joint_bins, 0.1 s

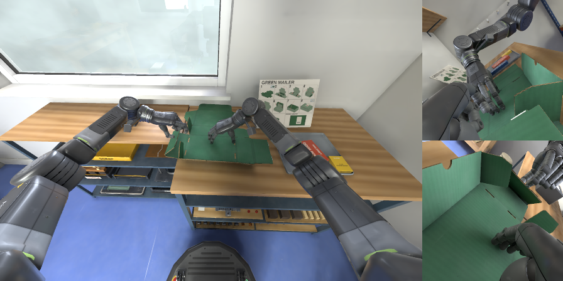R joints 65 16 -46 63 79 -79 -60, 583 -52 15, 7 3 -100, 1 100 3, 93, tips 13 -8 124, 21 100 125, 3 100 124, -13 101 122, -28 100 105. L joints 71 35 -61 58 129 -77 -82, 569 141 71, -2 -45 -89, 3 89 -45, 36, tips 15 -11 112, 15 -82 114, 6 -43 74, -10 -40 66, -22 -39 59. Torso joints 232. Base. Head 0 42. Camera 123 2 519, 68 0 -73, 0 -100 0

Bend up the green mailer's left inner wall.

128 128 128 128 128 128 128 239 128 128 128 128 128 128 128 128 128 128 128 128 128 128 128 127 127 128 128 128 129 127 92 128 128 128 128 128 128 128 128 128 128 128 128 128 128 128 128 128 128 128 128 128
